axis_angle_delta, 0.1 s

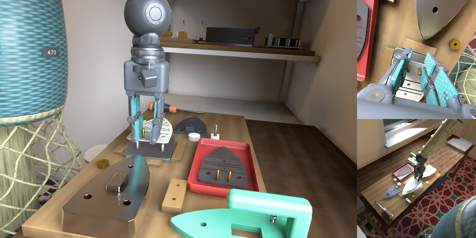R 581 -140 86, 1 -1 -100, -98 -20 0, 27. Camera 798 -593 280, -29 90 -31, 94 32 5

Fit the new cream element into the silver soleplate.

position: 0.0 0.0 -0.4; rotation: -0.37 -0.93 0.03 0.7; gripper: 0.0
